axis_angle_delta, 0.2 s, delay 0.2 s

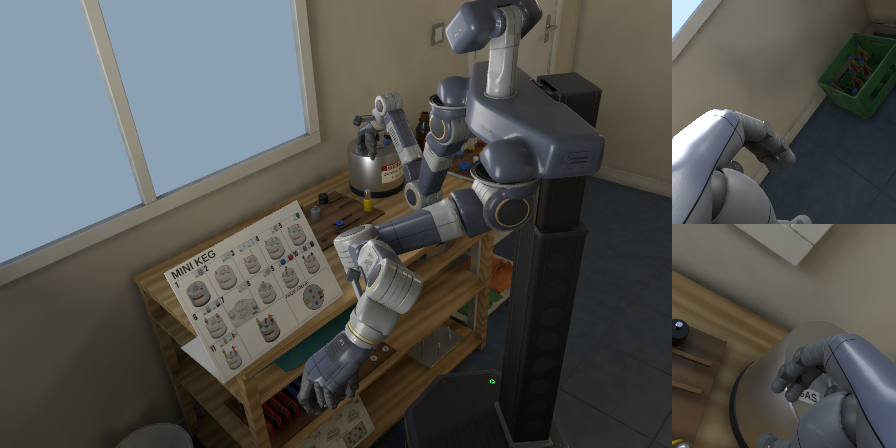R 284 -596 199, 0 -1 -100, 47 -88 0, 36, tips 16 22 124, 24 72 125, 6 73 125, -10 40 66, -22 39 59. L 445 502 258, 0 0 -100, -95 -33 0, 45, tips 15 -17 124, 24 -76 126, 7 -77 125, -10 -40 66, -21 -39 60. Base. Camera 406 1125 979, 1 -85 -52, -100 4 -8

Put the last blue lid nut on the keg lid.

right position: 2.0 2.5 -2.2; rotation: 0.01 0.00 1.00 16.9; gripper: 3.6; thumb: 0.0 0.0 0.0; index: 0.0 0.0 0.0; middle: 0.0 0.0 0.0; ring: 0.0 0.0 0.0; little: 0.1 0.0 -0.1
left position: 0.0 0.0 0.0; gripper: 4.4; thumb: 0.0 0.0 0.0; index: 0.0 0.0 0.0; ring: 0.0 0.0 -0.1; little: 0.0 0.0 0.0
base: 0.0 0.0 0.0
